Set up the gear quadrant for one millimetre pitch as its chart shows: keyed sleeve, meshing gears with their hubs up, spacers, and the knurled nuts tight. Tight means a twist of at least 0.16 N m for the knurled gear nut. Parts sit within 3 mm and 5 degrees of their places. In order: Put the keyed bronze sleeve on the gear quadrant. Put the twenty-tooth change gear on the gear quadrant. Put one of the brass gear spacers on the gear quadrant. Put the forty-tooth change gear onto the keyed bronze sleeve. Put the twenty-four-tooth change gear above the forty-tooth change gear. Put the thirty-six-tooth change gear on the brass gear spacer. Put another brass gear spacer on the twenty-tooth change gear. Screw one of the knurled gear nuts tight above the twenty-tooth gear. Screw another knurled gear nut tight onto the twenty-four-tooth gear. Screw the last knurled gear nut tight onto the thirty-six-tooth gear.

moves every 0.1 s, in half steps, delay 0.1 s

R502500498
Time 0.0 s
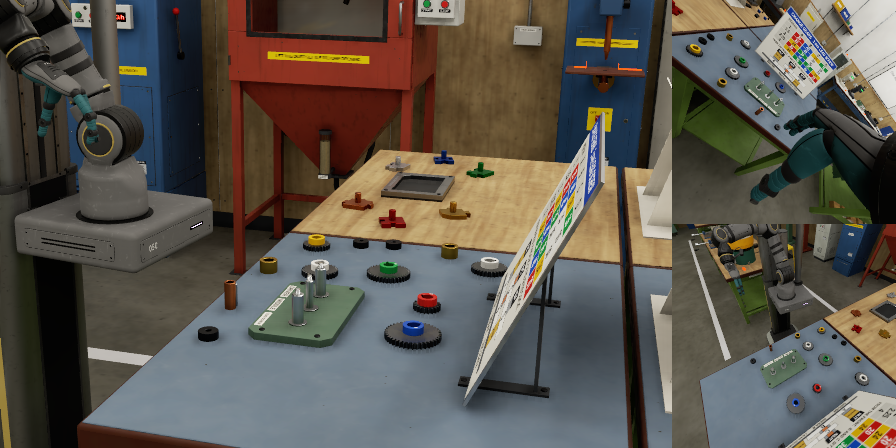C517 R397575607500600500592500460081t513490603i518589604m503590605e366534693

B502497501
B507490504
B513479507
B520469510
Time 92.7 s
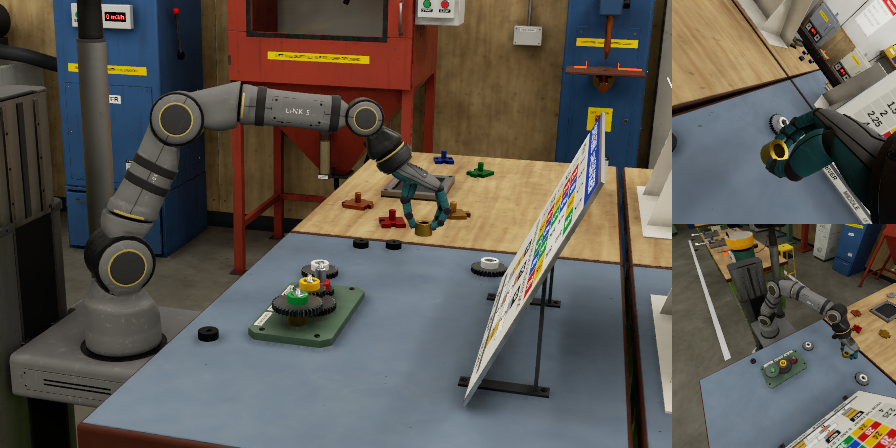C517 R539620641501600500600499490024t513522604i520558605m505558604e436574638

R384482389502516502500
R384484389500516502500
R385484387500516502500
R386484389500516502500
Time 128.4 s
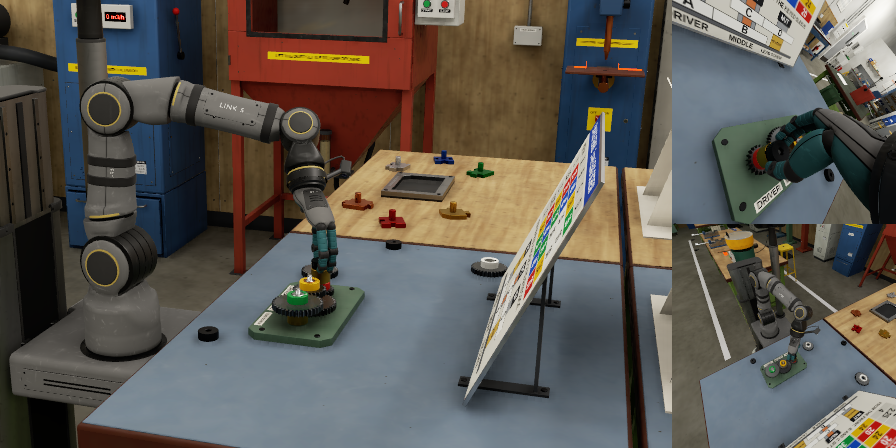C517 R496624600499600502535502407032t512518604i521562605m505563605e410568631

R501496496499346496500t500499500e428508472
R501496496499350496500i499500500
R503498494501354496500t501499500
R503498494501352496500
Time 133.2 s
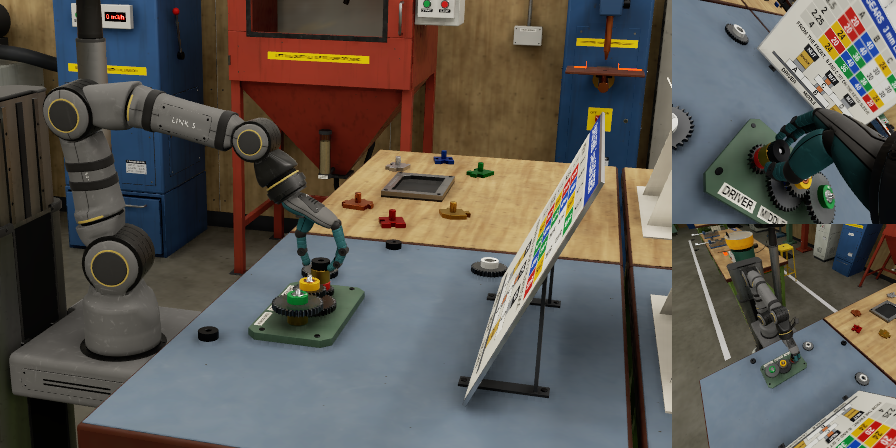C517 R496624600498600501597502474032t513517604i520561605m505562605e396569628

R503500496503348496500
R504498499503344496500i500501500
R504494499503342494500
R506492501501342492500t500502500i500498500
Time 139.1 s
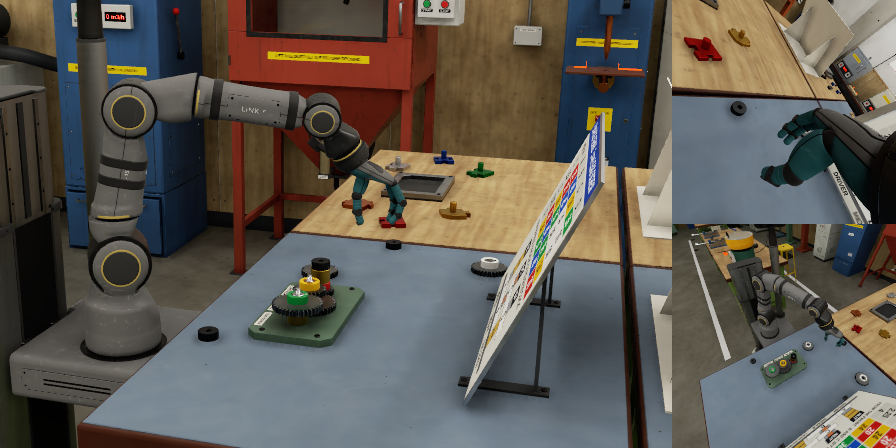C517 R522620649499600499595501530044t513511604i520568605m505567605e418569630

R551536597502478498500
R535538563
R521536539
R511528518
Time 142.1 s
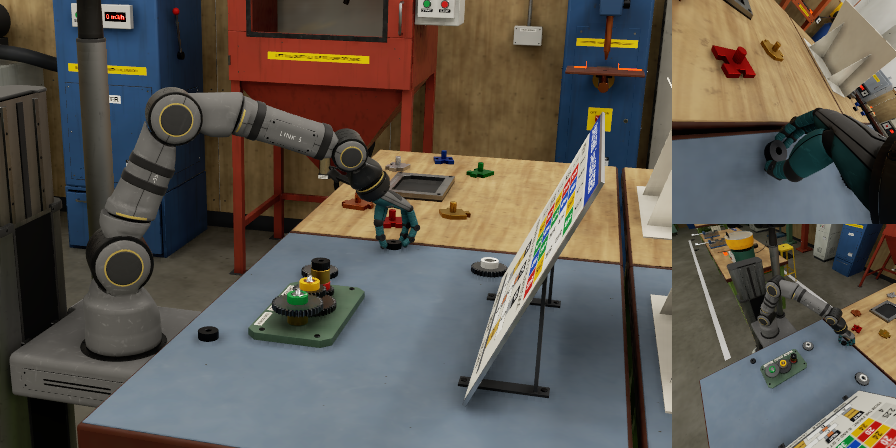C517 R530638671500600500591500541026t513520604i521558605m505559605e434573637

Rt501505499i499497499m500499499
Rt501511498i499494499m500497499
hold
Rm500497499
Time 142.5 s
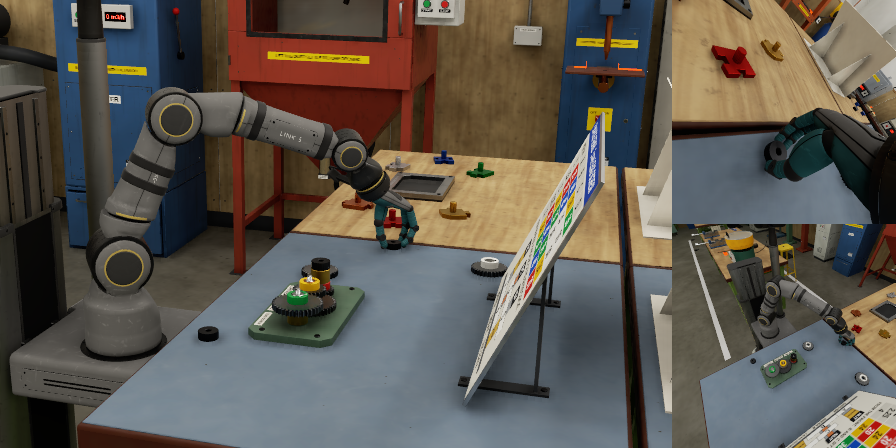C517 R530638671500600500591500541025t513520604i520557605m505557605e434573637

Rt501511498i499493499m500496499
Ri499493498
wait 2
R500480498500498502500
R499460496500496502500
R493436480500490500500
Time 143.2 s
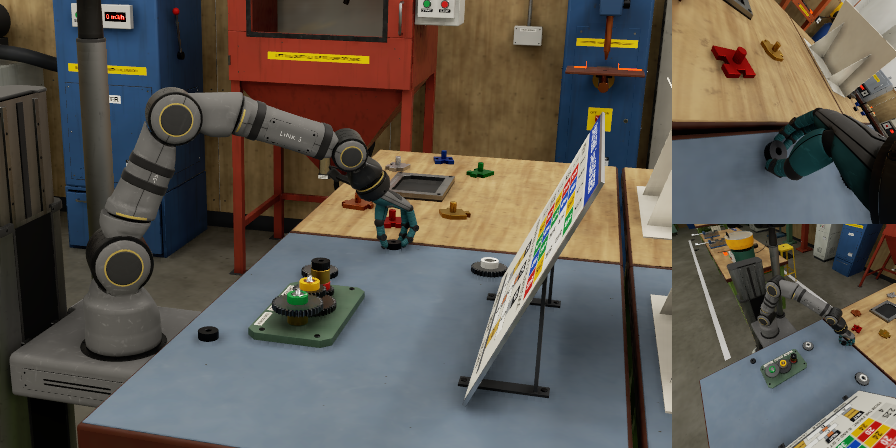C517 R530638671500600500591500541023t513521605i520557605m505557605e434573637

R483422460500482500500
R466428422500470500500
R452440387500460500500t501512497m500495499
R440458363500452500500t501513496i499493498m500495498
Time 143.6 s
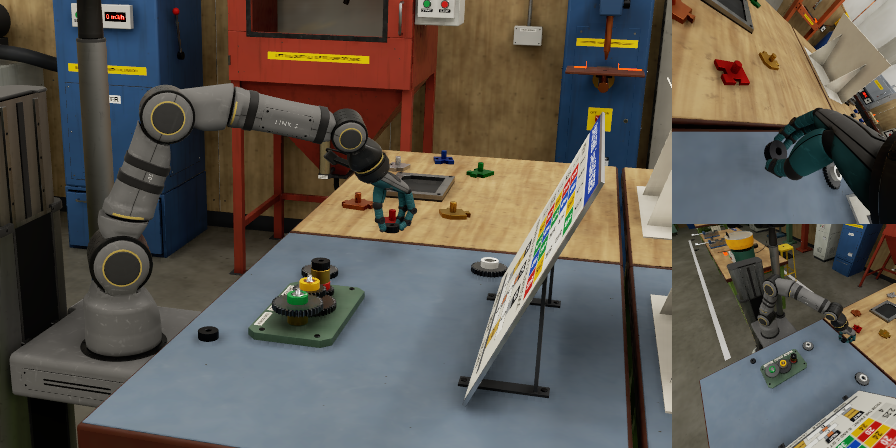C517 R528627665500600500587501549023t513521605i520557605m505557605e430572634

R434468350502446500500t501515496i499492498m500494498
R433476345502442500500
R431478343502440500500t502515496
R431478343500438500500
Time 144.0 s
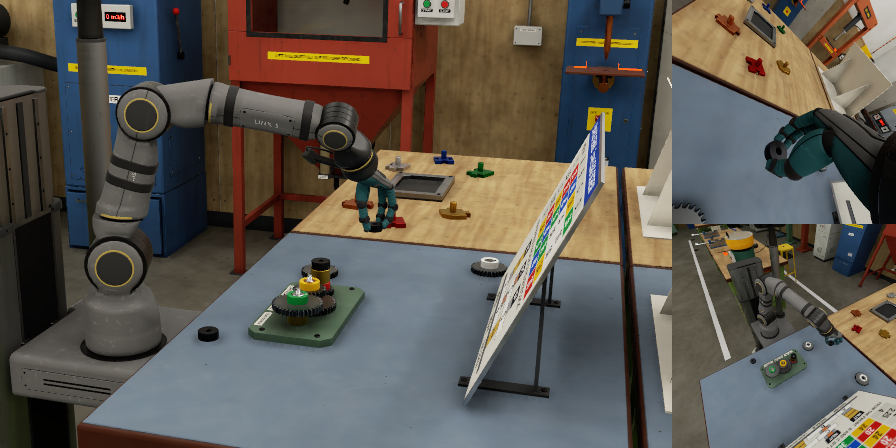C517 R518621643500600499571501571023t512522604i521557605m506557605e424570628

R430480343500438500500
R430480343500440502500
R431482343502442502500
R433484347502448502500e554524459
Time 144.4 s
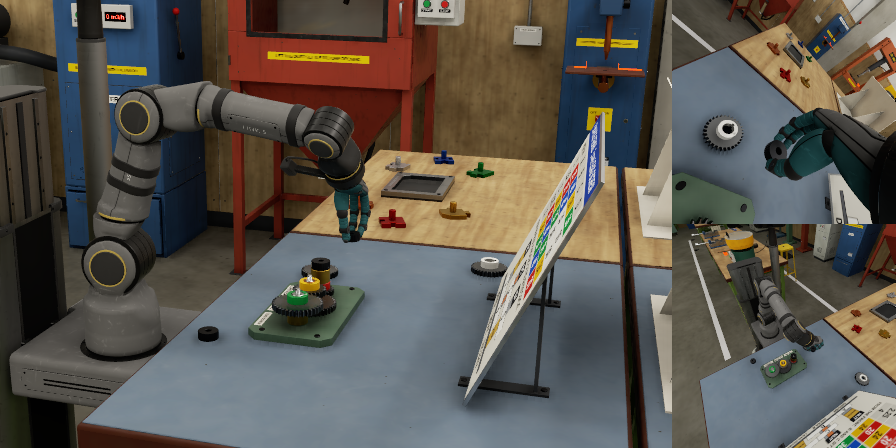C517 R507618618500600499544500590023t513522604i521557605m506557605e427571624

R436488354502454502500
R444494374500462502500
R454502396500472502500
R467512427500482502500
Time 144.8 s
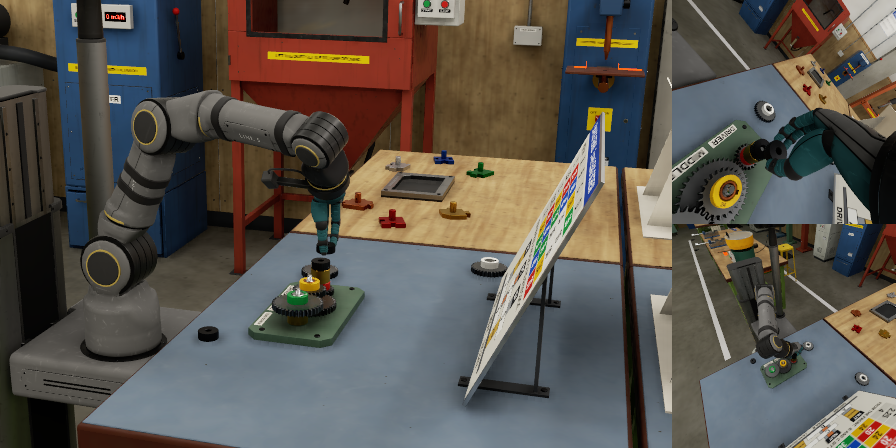C517 R497616595500600500518500598023t513522604i521557605m506557605e434574617

R478520453
R489522473
R494518487
Rt502513496
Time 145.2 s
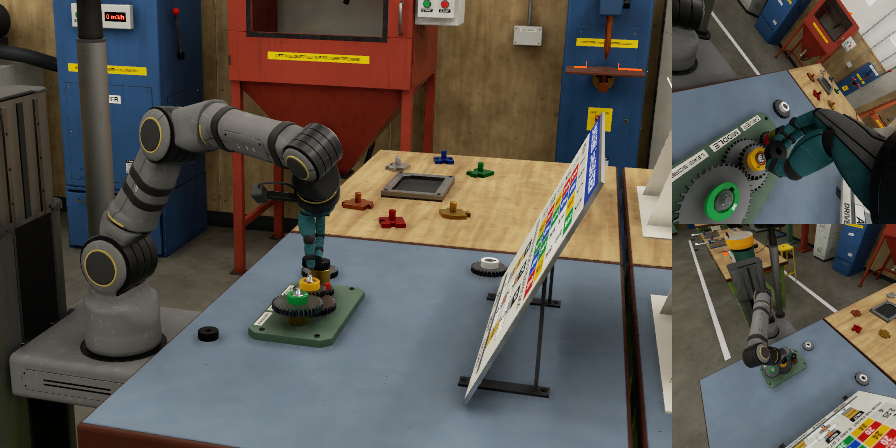C517 R493618586500600500511500599023t513522604i521557605m506557605e437577613

R498506498t502510498i498494499m500496499
R500502500
hold
Rt501511497i499493498
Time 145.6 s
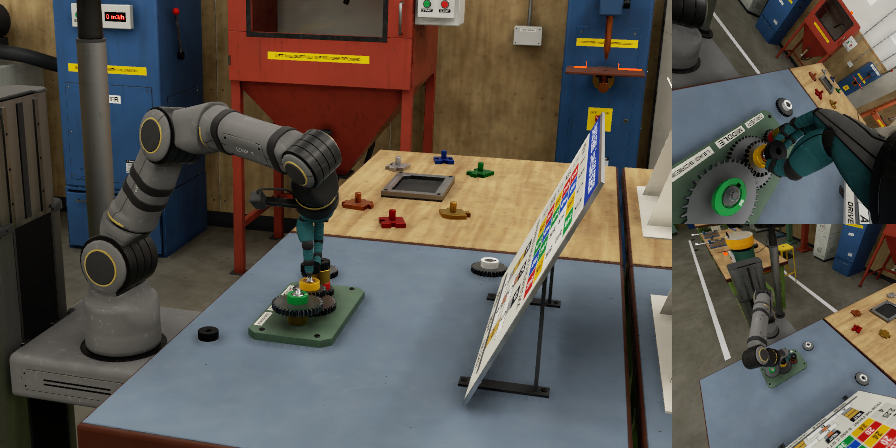C517 R493620585500600500511500599023t513521605i520557606m506557605e437577613

hold
hold
hold
R500500500
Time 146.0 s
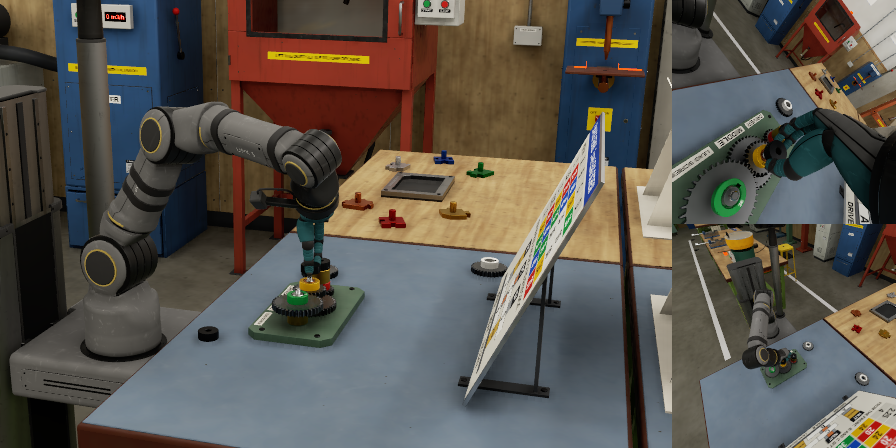C517 R493620585500600500511500599023t513521604i520557605m506557605e437577613

R498502500
R498504500
R498506500
R498508500
R500510500
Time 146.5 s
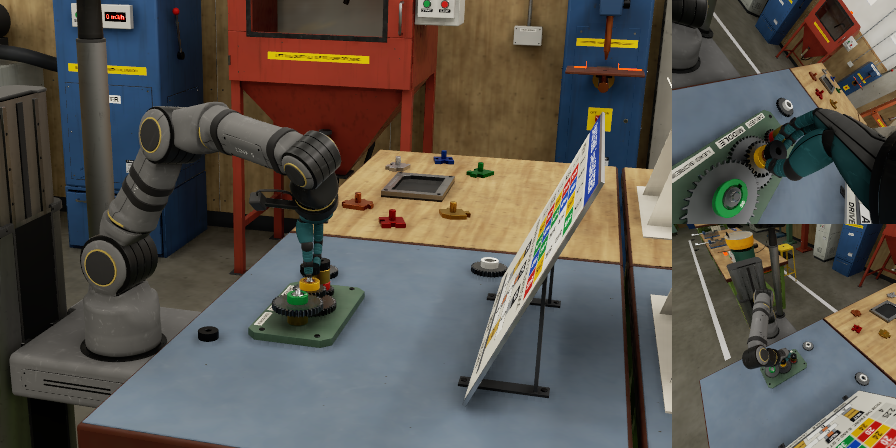C517 R492620585500600500511500599023t513521604i520557605m506557605e437576613

R500508500
hold
hold
hold
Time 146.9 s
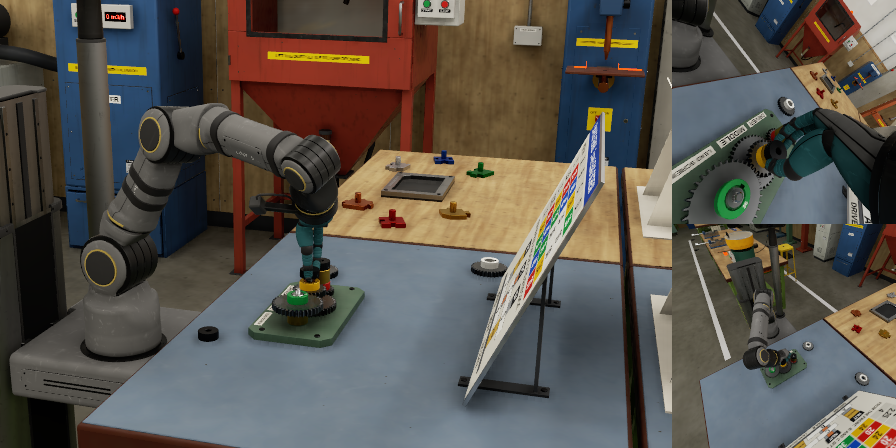C517 R492622585500600500511500599023t513521604i520557605m506557605e437576613

R500500500498548500500
R500500500498596500500t500510498
R500498500498634500500
R500498498500650498500t501512497m499495498
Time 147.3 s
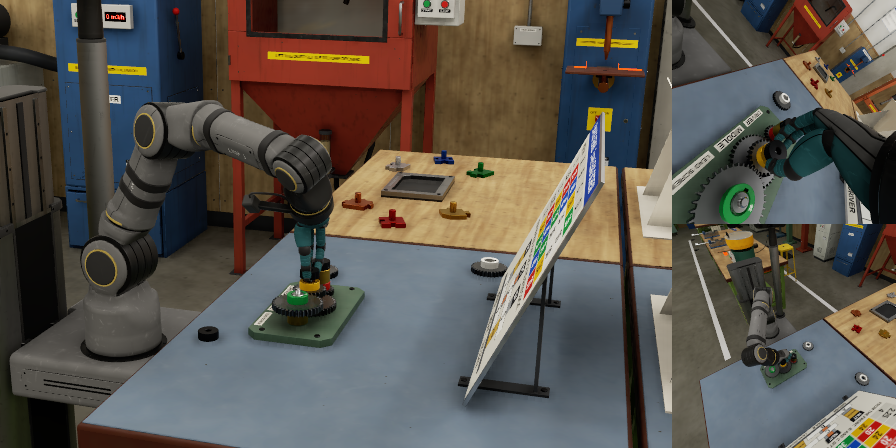C517 R492622585499600499530501595023t513521604i521557605m506557605e433574615

R500498498500656498500t501513497
R500500498500656498500
R500500498500654498500t502514496i499493498m500495498
R500498498499652496500
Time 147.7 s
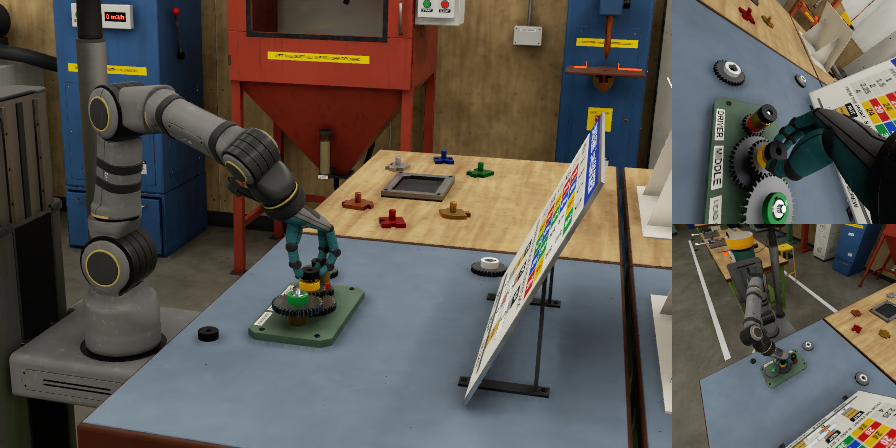C517 R492622585498600499591502541023t512521604i520557605m505557605e413568624

R500498498499650496500i499492498m500494498
R502498498497646495500t502515496i498490498m500493498
R504498499496646497500t502516495m500491497
R504498499496646499500
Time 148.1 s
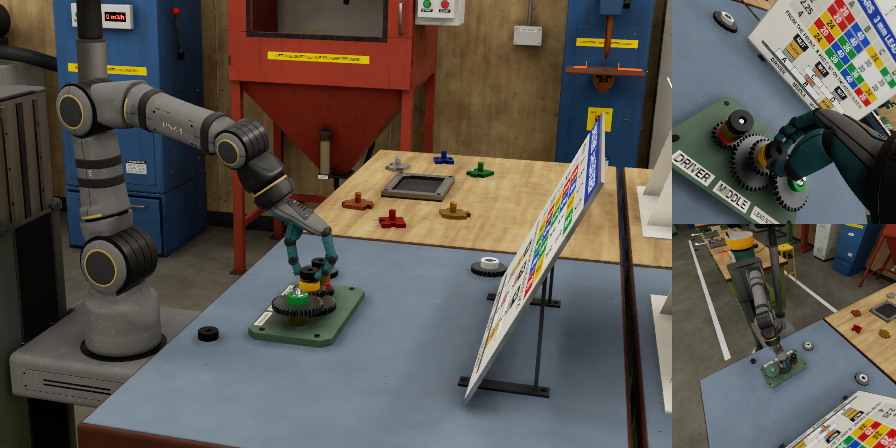C517 R492622586498600501592502461023t512523604i521557605m505557605e400569632

R502498498496650499500m500492497
R503498496494654499500t503514496
R503498496494658499500i498491498m500493498
R503498496494660499500t503512497
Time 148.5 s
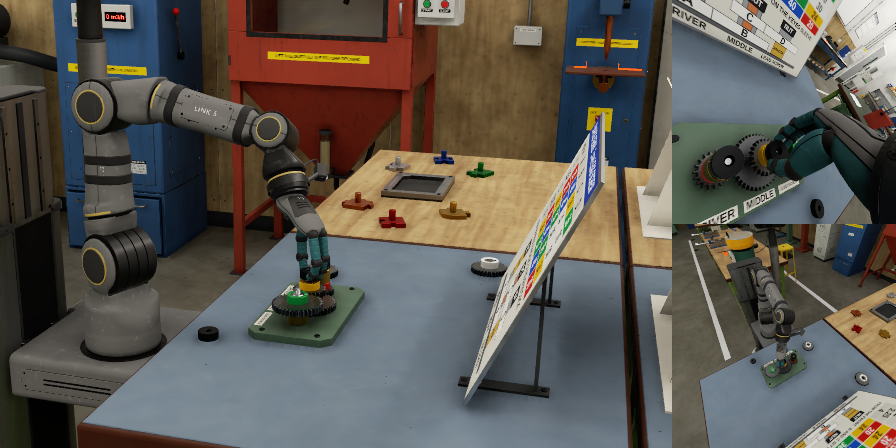C517 R492622586499600502535502406022t512523604i521557606m505557605e407569635

R503498496496660501500t501506499i499496499m500497499
R500498498498660502500t500501500i501500500m500501500
R500500500497600504500t500499500i500501500
R498500500497506504500i500502500m500502500
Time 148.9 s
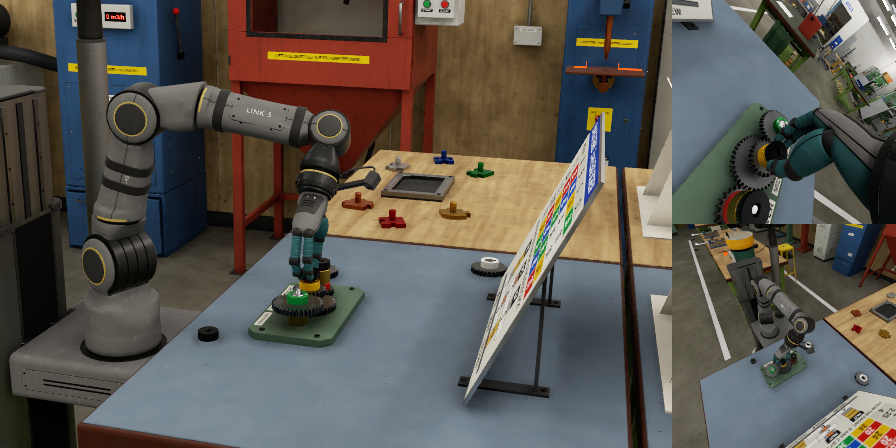C517 R492622586501600501451501413024t511521604i520557606m505558605e425570622

R498500500499420504500t501499500i500503500m500502500
R498498500500372502500t501497500i500504500m500503500
R498500500500352502500
R498500500500346502500m500501500
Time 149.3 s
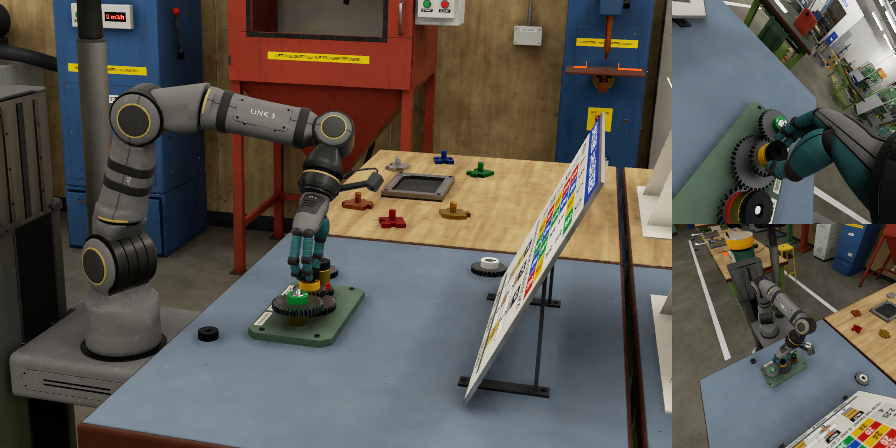C517 R492622586500600500466500406029t512519604i521561606m505561605e422569624

R498498498500344500500
R498496498500346498500
R501494496499348496500t501499500
R501494496499352496500
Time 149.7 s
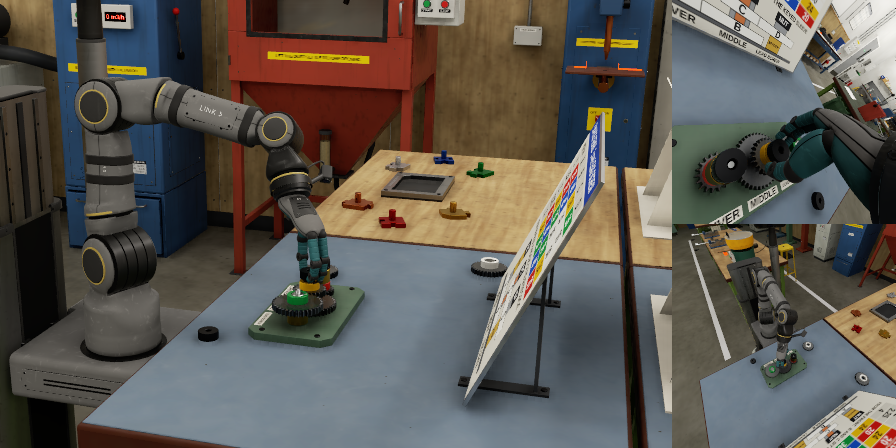C517 R492623586498600502548502412032t512517604i521562606m505562605e406569636

R501496494499354496500
R501498494501354496500
R503498494501350496500
R505498497501346496500
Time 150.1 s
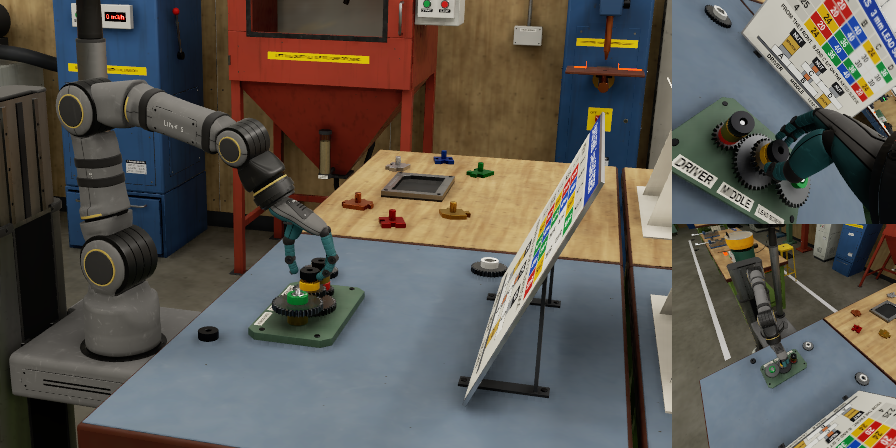C517 R491623586497600500597503474033t513517604i521563606m505562605e401569631

R507496497503344496500
R506496499503342496500
R504496499503340496500t500504500i499494499m500496500
R502500498504340499500t500505500i499493499m500495500
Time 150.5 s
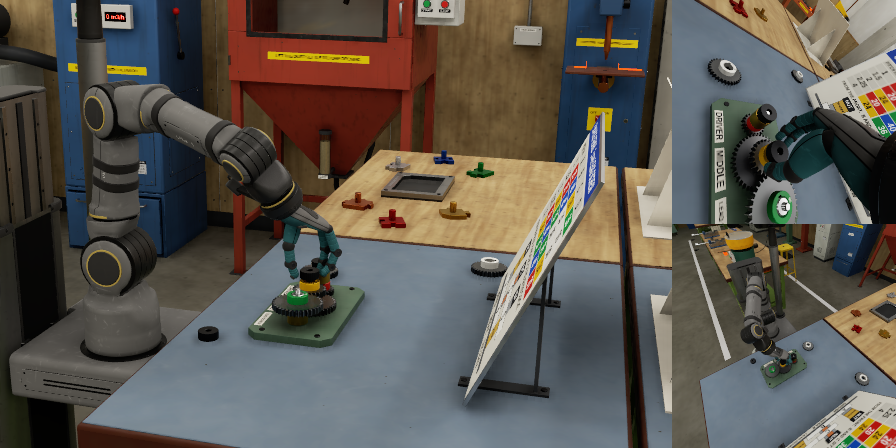C517 R492622586498600499584503555033t513517604i521563606m505562605e416569623

R500500498504368499500m500495500
R502502500504456501500t500502500i500499500m500499500
R500500500504548501500t501518495i499492498m500492497
R498500500502614500500t503532487i498485495m499486494
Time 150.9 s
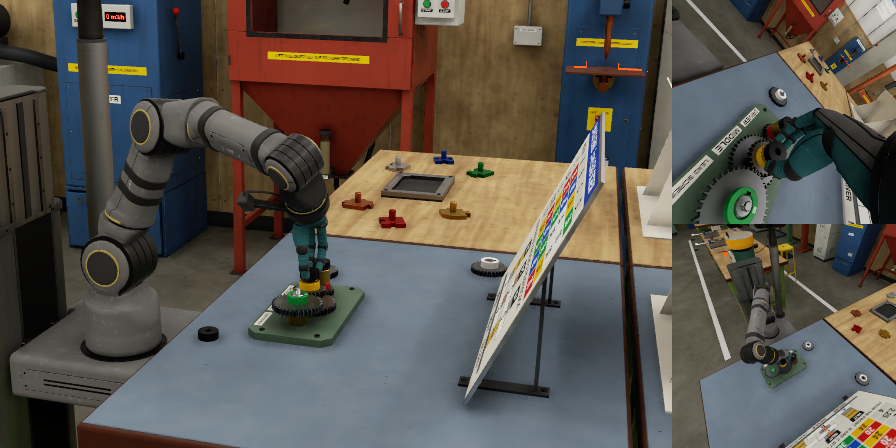C517 R492622586500600499529501596026t513520605i520558605m505558605e433574616

R498500500502642500500t504534485i498483494m499485493
R500500500500652500500t504532487m499485494
R500500500500656498500t504528488i498485495m500486494
R500500500500654498500t504525490i498487496m501488495
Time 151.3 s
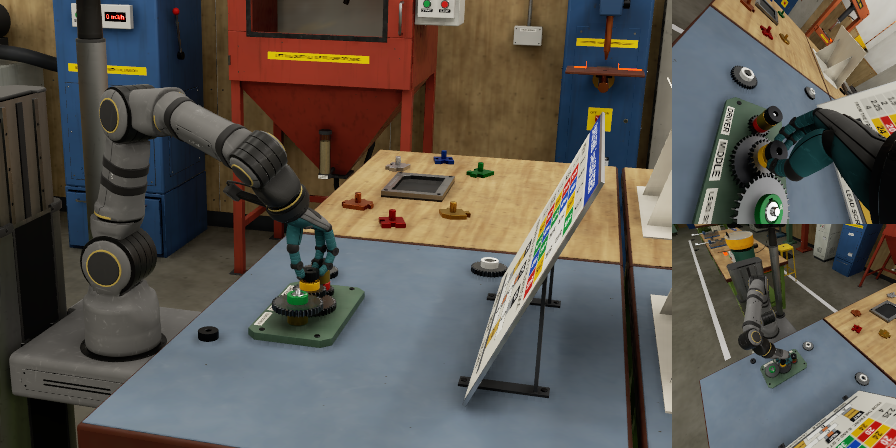C517 R492622585498600499582502557021t512523604i520556605m504557605e417569623

R500500500498652498500t504519494i498490498m501491497
R502500500498648498500t504516495i498491498m500492497
R502500500496646497500t504513497i498492498m500493498
R502500500496646497500t503511497i498492498
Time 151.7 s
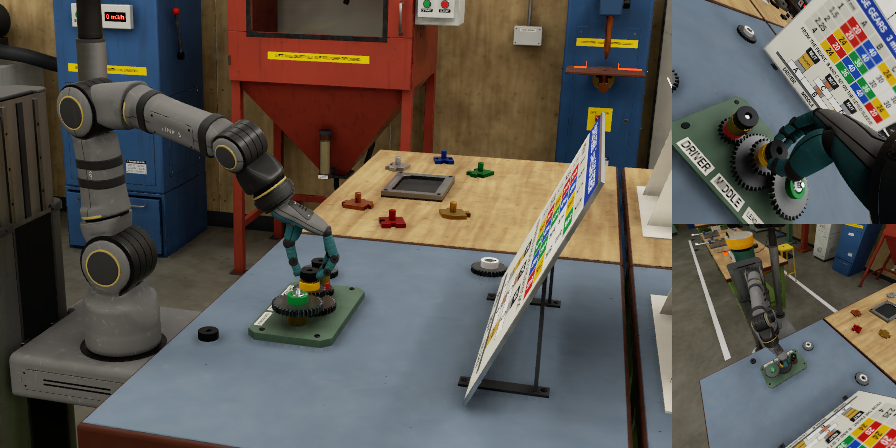C517 R492622586497600501597503476022t512523604i521557605m505558605e401569630

R502500500496648497500t503510498
R502500498496652499500m500493498
R502500498494656499500t503512497i498491498m500492498
R502500498494658499500t503514496i498490497
